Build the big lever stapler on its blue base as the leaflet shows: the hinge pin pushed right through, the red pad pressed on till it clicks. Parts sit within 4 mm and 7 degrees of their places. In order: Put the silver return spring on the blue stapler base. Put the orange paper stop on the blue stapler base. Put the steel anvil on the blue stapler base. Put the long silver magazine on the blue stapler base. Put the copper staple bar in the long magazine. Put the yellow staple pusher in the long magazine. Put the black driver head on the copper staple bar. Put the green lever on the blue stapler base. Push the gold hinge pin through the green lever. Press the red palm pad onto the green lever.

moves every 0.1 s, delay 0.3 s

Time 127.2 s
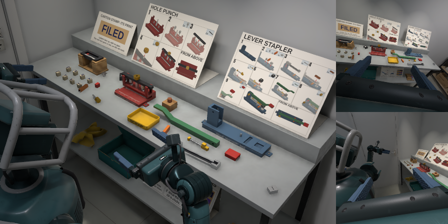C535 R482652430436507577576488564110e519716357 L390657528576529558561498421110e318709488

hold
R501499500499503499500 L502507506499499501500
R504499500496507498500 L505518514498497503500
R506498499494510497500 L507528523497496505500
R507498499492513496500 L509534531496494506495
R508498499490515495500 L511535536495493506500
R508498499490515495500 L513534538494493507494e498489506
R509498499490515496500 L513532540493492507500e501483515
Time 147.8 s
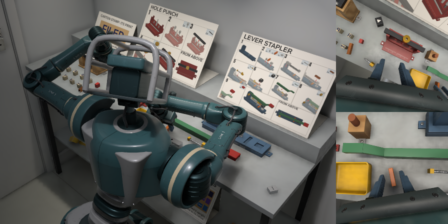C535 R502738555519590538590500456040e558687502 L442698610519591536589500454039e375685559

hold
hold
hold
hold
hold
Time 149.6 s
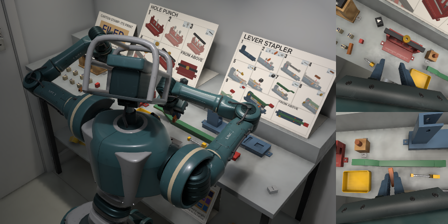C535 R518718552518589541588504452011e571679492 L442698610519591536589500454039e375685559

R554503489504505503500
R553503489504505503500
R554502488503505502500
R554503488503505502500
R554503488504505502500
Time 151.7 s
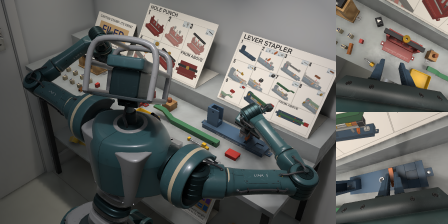C535 R585732536518584551574523437011e598694438 L442698610519591536589500454039e375685559

R501502496499500499500
R501502498494501497500
R500504500488501494500
R499506501485501492500
R499506502485501492500
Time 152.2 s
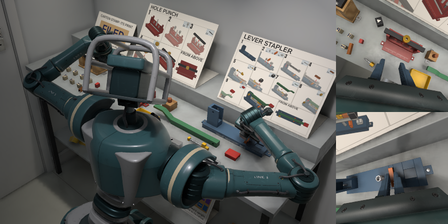C535 R584734535519585549574520436011e598694438 L442698610519591536589500454039e375685559

R500504502491500495500
R500503501
R500502500500500500500
hold
hold
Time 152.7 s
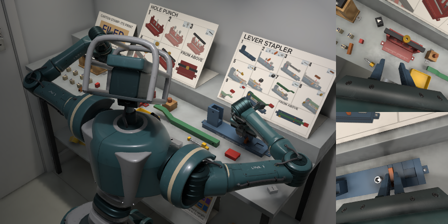C535 R584736536529590532575500433011e597692450 L442698609519591536589500454039e375685559

hold
hold
R500501500
R500500500500500500511
R500499500
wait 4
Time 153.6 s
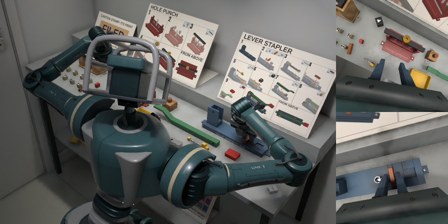C535 R584736535529590531575500433022e597692450 L442698610519591536589500454039e375685559

R500487499
R500474496500498500504
R502468485500494500500e504484484
R504472474499489500507e504485469 Le500501501
R505483466499485500500
R505496464499484501505
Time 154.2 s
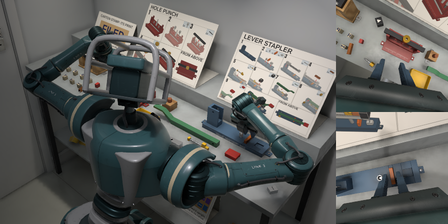C535 R584727533528590533577500436026e597688447 L442698610519591536589500454039e375685559

R506502463499483501500
R506505462499483500505
R506506463499483500500
R506505463499483500504
R506505462499483500500
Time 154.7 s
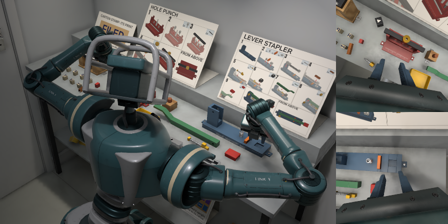C535 R587723514516591539592500462040e598687422 L443698610519591536589500454039e375685559

R506505462499484500505
R506505463498484500500
R506505463498483500505
R507505462499483500500
R507505462499483500503
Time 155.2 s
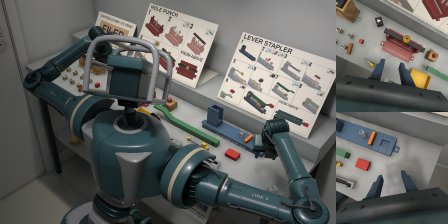C535 R590725495505591541599499489049e592688402 L442698610519591536589500454039e375685559

R506506466499485500500
R505507471499487500500
R503510482499491500500
R501512492
R500509498
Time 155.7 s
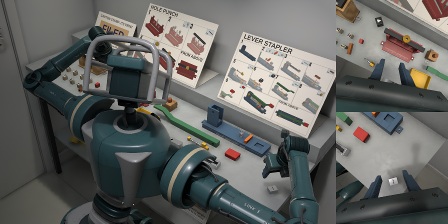C535 R594728474492592539598500521057e578686382 L442698610519591536589500454039e375685559

hold
hold
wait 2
R498509500
R497518499
R497520499
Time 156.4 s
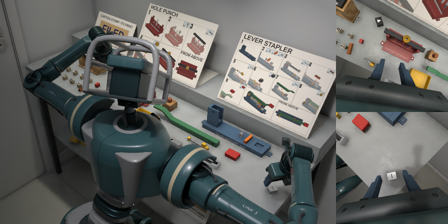C535 R594732472491592538597500524057e577686380 L442698610519591536589500454039e375685559

R499515500
R500508500
hold
hold
R500499500500500500460
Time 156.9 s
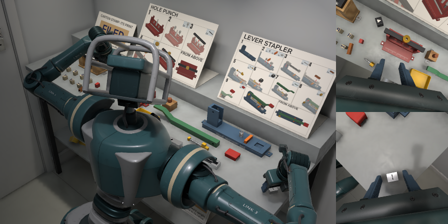C535 R593739472491592538597500524057e577686380 L442698610519591536589500454039e375685559

R500499500500500500460
R500500500500500500460
R500500500500500500460
R500500500500500500464
hold
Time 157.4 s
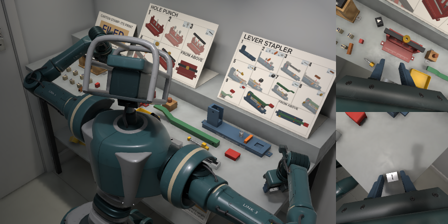C535 R593739472491592538597500524036e577686380 L442698610519591536589500454039e375685559

hold
hold
R500490504500502500500
R500480509501504501500
R500481519502509502500
R500489528503514503500
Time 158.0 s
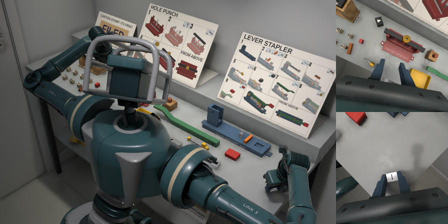C535 R593738473491592538597500523029e577686380 L443698610519591536589500454039e375685559

R500492533503516503500
R500492533503516502500
R500492533504516502500
R500493532505516502500e515501523
R500493532504516502500e515500524
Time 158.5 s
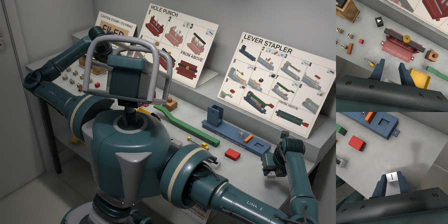C535 R593731487497590543600504499029e585688390 L442698610519591536589500454039e375685559

R500493532504516502500e515499527
R500493532504516502500e513502528
R500492531504516501500e513501529
R499493531504517501500e511502531
R500492532505517501500e510502534
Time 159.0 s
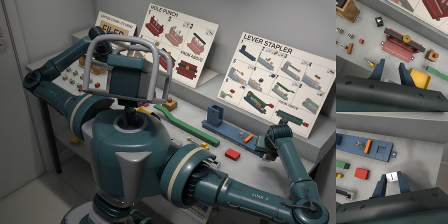C535 R593728505508587549595508470029e592689404 L442698610519591536589500454039e375685559

R500494531505516501500e509499533
R500496530504515500500e507500534 Le501502501
R499504526503513500500
R500513521503510500500
R500517511502506500500
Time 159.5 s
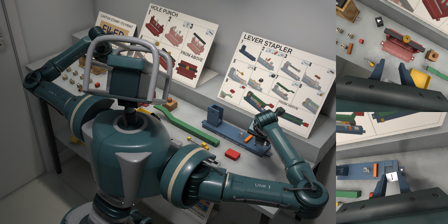C535 R593725521522583550582512444029e598689422 L442698610519591536589500454039e375686559

R500514504
R500508500
R500503500
hold
hold
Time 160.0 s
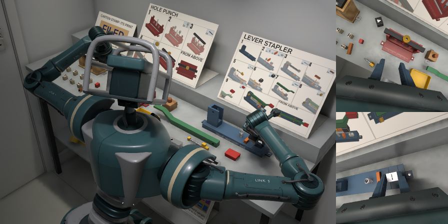C535 R593731527527582550576514436029e598692428 L443698610519591536589500454039e375685559

hold
R500502500
R501505500
R501506500
R500506499
R500504498
R501502497499500499500
